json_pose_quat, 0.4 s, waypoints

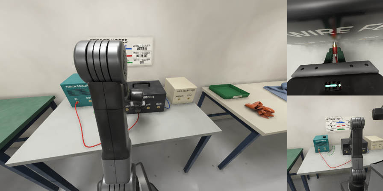R 465 -217 68, 38 -11 -92, -28 -96 0, 15. Base. Camera -90 -35 600, 77 -32 -55, -39 -92 0
{"arm": {"position": [0.465, -0.217, 0.068], "rotation": [0.028, 0.969, -0.141, 0.201], "gripper": 0.015}, "base": [0.000, 0.000, 0.000]}

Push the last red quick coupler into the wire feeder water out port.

{"arm": {"position": [0.483, -0.222, 0.068], "rotation": [0.030, 0.967, -0.140, 0.210], "gripper": 0.000}}
